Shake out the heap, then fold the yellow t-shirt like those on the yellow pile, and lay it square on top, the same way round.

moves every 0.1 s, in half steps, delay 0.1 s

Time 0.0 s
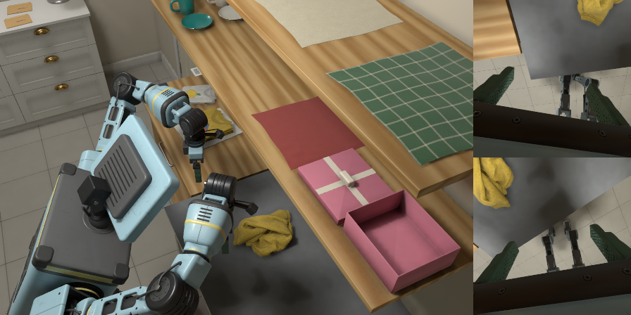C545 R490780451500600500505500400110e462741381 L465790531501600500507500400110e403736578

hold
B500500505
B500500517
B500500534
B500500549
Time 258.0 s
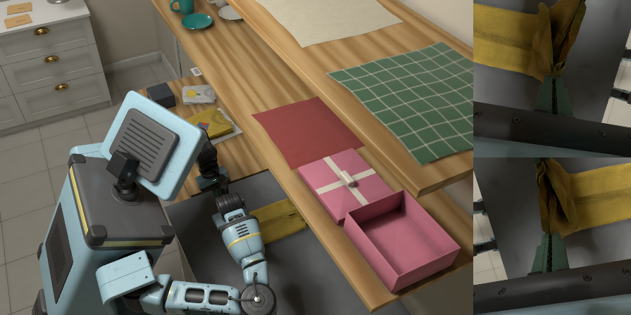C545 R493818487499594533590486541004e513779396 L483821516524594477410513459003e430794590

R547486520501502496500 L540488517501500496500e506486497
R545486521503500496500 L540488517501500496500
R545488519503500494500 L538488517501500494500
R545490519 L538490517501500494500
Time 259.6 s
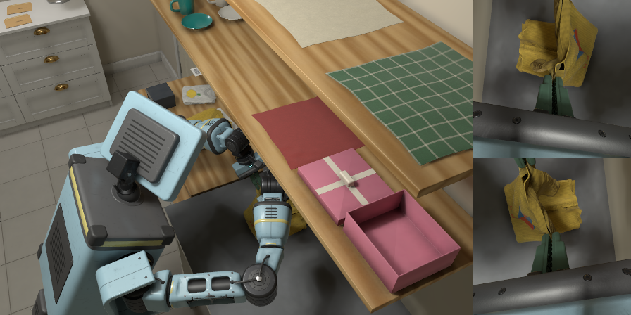C545 R533814506511592538587473540004e514779410 L519818532536592482412526460003e438790583

R549522522501502494500 L543520519503500494500
R553528524503502494500 L547526520503500494500
R553536524503500494500 L549532520503500494500
R553538524503500494500 L549532522503500494500
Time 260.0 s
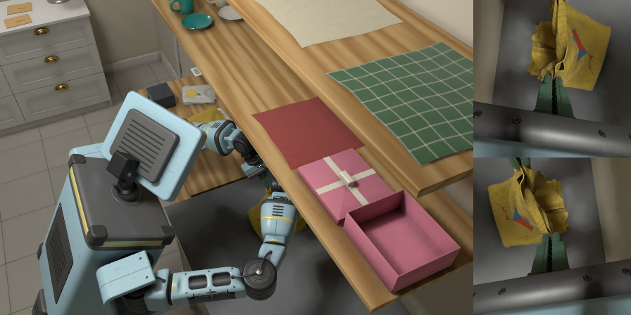C545 R544819511514591540586469539004e514781416 L529822536540590484413531461003e441792580

R547540520503500494500 L543538519503500492500
R540544517503500492500 L534542516503500492500
R536548516503500492500 L530542512503500494500
R534548514503500494500e496518519 L530542512501498494500
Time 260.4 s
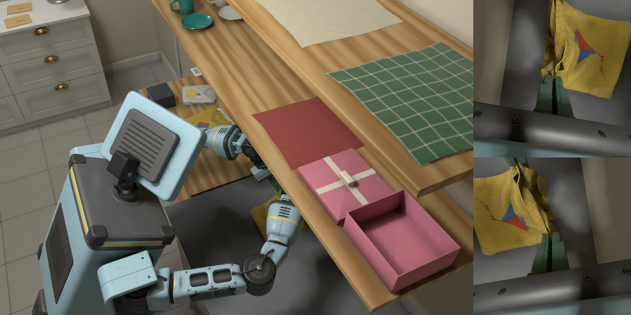C545 R555828516518589542585464539004e513786422 L538830541544589486415536462003e443795577

R526552511503502494500 L524544511501498492500
R517554508503502494500 L515548508503500494500
R513556504503500494500 L511550505503500494500
R511550505503500494500 L510546503503500494500
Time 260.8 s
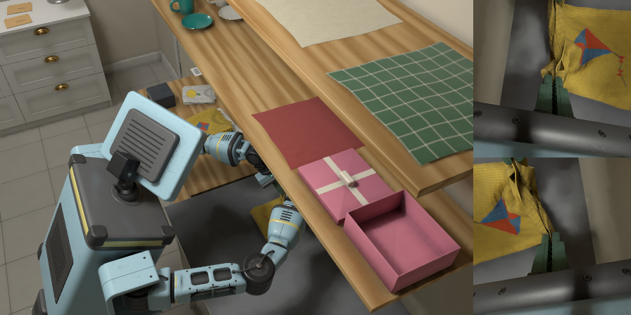C545 R560839518523587544583459538004e513792425 L543840543548587488417541462003e444800575

R506532503 L506528503
hold
hold
hold
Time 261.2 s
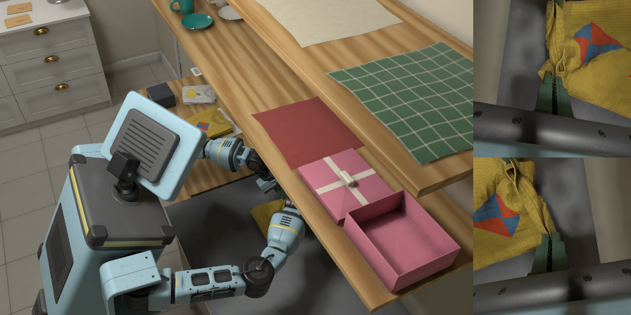C545 R562846519525586545582457537004e512796426 L544846543550586489418543463003e443804574

L500500500
R498498498 L498500498
R487488492500500502500 L485490494498500502500e495488511
R474476485499500504500 L472480489499500504500
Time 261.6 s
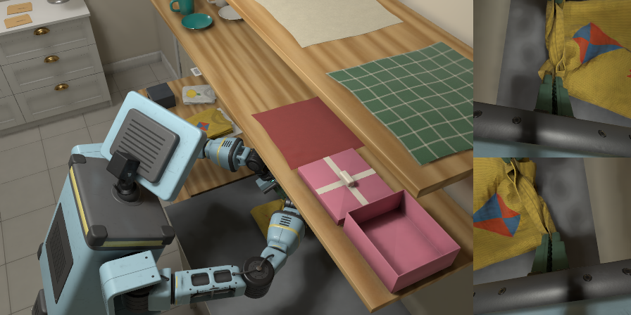C545 R561846519525586545582457537004e512795426 L544846543550586489418543463003e443804574

R468468484497500506500 L466472488497500506500
R466470484497500506500 L466476486497500508500
R466472484497498506500 L468474488497500506500
R466472482497498508500 L466472486497500506500
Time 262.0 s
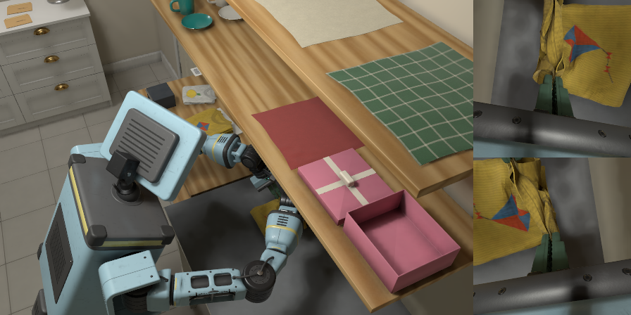C545 R555840515522587544584460538004e513793420 L538841541547588487416539462003e441801578

R468470484497500508500 L466472486497500506500
R466470484497500506500e504476483 L466474486499500506500
R466470484497500506500 L466476488497500508500
R472474485497500506500 L470478490
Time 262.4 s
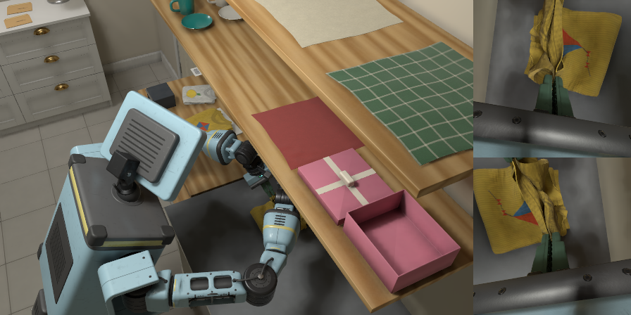C545 R547833511517589541585466539004e514789416 L529835537542590486415534461003e439799581

R493496495 L492494499
R519520506500500500500 L515516508
R530534512502500498500 L528528513
R532534512 L530528514502500498500
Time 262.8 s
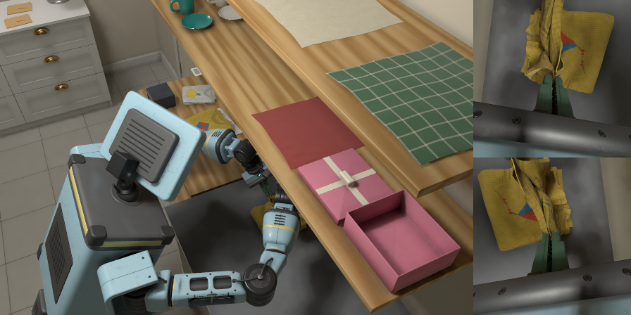C545 R547833511515590541586468539004e514788415 L529835538540590484414532460003e439798581

R530532512502500498500 L530528512501500496500
R530532512501500496500 L528528513501500496500
R524534511 L522530511501500496500
R517536506502500498500 L515532508501500496500
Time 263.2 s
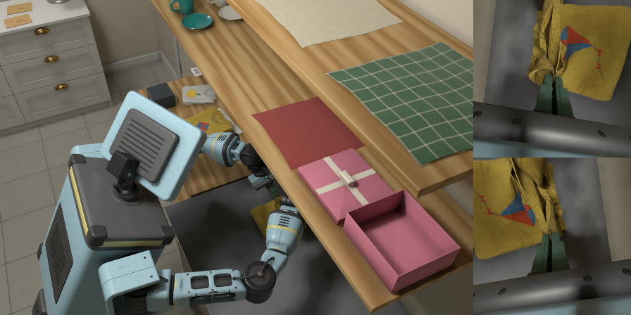C545 R553839513517589542585466539004e513792420 L535840540542590485414534461003e441801578

R515536504501500496500 L513534506501500496500
R515536504501500496500 L513534508
R513536506 L513534508502500498500
R513534504502500498500 L513532506502500498500
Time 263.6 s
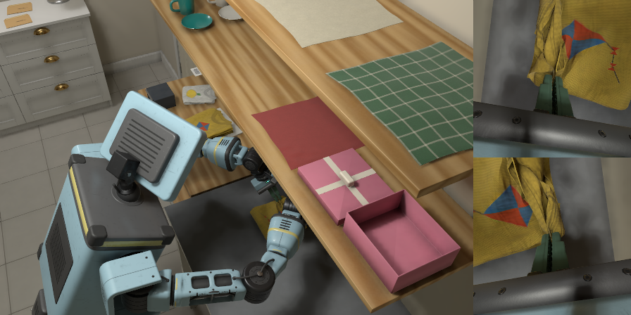C545 R557848515519589543585464539004e513796422 L538848542544589486415536461003e441804577

R508522503 L508522503502500498500
R504506501500500498500
hold
hold
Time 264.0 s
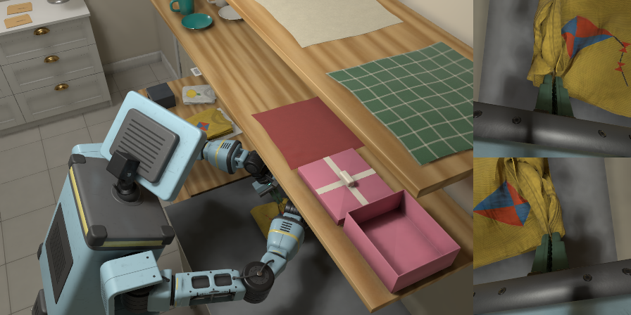C545 R558852515519588543584462539004e512799423 L539852543545588487416537462003e441806575

hold
hold
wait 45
R487482494e504484485 L489484495e495486511
R474462489498500502500 L478466489
